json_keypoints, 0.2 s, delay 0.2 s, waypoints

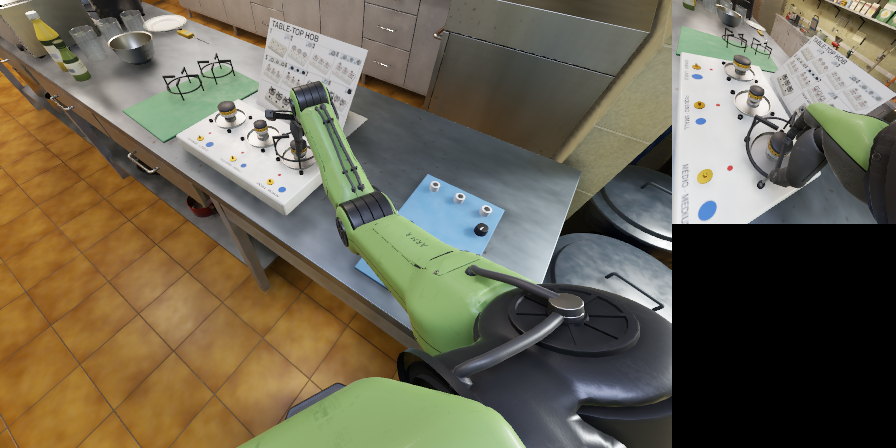R 741 -217 152, 6 12 -99, 95 -32 2, 28, tips 14 17 124, 14 74 125, 6 45 63, -10 43 56. Base. Head -26 54. Camera 116 -32 672, 52 -25 -81, -44 -90 0
{"arm": {"points": [734.3, -231.1, 270.8, 718.8, -209.2, 151.4, 764.1, -224.5, 152.3], "thumb": [14.1, 16.8, 124.3], "index": [14.4, 73.9, 125.3], "middle": [6.3, 45.4, 62.9], "ring": [-10.1, 43.4, 55.9]}, "base": [0.0, 0.0, 0.000], "head": [-0.451, 0.951]}

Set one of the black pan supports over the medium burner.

{"arm": {"points": [733.3, -230.2, 267.5, 725.3, -211.5, 148.2, 755.9, -221.7, 148.9], "thumb": [16.9, 51.1, 114.3], "index": [19.4, 40.0, 114.2], "middle": [6.3, 44.5, 62.9], "ring": [-10.0, 42.5, 55.8]}, "base": [0.0, 0.0, 0.001], "head": [-0.438, 0.951]}
